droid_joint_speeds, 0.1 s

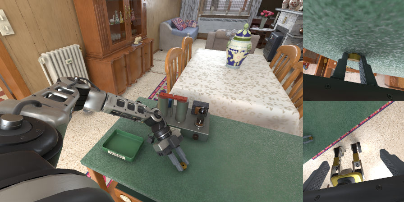R joints 154 32 -120 90 -39 101 -131, 370 -162 1257, 0 0 -100, 0 -100 0, 110. L joints 58 62 -93 90 -45 48 -97, 399 198 796, -1 -77 -64, 100 -2 0, 25. Torso joints 411. Base. Head 45 35. Camera 102 63 1301, 57 58 -57, 71 -70 0

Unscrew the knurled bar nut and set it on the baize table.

[0.00, 0.00, 0.00, 0.00, 0.00, 0.00, 0.00, 0.00, -0.03, -0.01, 0.02, -0.03, 0.03, -0.01, -0.05, 0.62, -0.001, 0.000, 0.000, 0.00, 0.00, 0.00]
